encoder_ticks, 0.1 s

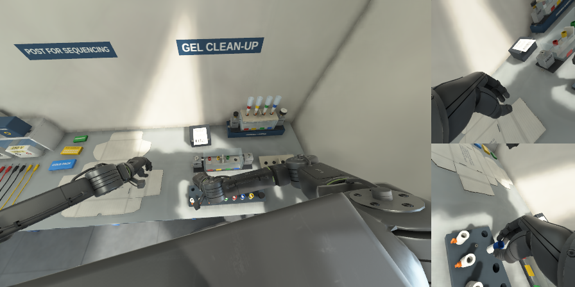R joints 35 29 -92 112 -1 -68 71, 341 3 863, 0 -1 -100, 90 43 -1, 15, tips 13 25 105, 20 52 105, 6 54 105, -8 33 55, -18 33 50. L joints 49 67 -84 130 24 -55 63, 412 198 980, 0 0 -100, -96 29 0, 12, tips 12 -27 105, 20 -52 105, 6 -51 105, -8 -34 55, -18 -33 50. Torso joints 873. Base. Head -14 56. Camera 122 -16 1531, 54 -14 -83, -24 -97 0
2442,2381,998,3322,2034,1273,2861,15,13,25,105,20,52,105,6,54,105,-8,33,55,-18,33,50,2610,2813,1097,3522,2325,1426,2761,12,12,-27,105,20,-52,105,6,-51,105,-8,-34,55,-18,-33,50,873,0,0,2048,1889,2686

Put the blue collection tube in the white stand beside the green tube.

2443,2380,993,3316,2031,1279,2866,7,13,30,105,20,48,105,6,49,105,-8,33,56,-17,32,49,2609,2812,1096,3522,2324,1426,2761,13,12,-27,105,20,-52,105,6,-52,105,-8,-34,55,-17,-33,50,873,0,0,2048,1889,2685
